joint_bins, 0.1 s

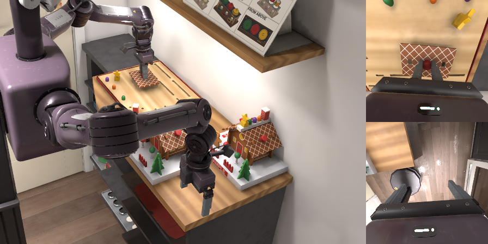R joints -1 120 -4 122 -68 22 126, 364 -400 191, 0 0 -100, 0 -100 0, 110. L joints 94 40 -123 44 -67 25 94, 605 448 58, 4 -4 -100, 7 100 -3, 20. Torso joints 772. Base. Camera -181 -1216 1169, 42 69 -59, 88 -48 6

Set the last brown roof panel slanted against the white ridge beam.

128 128 128 128 128 128 128 255 132 136 132 147 131 121 125 0 128 128 128 128
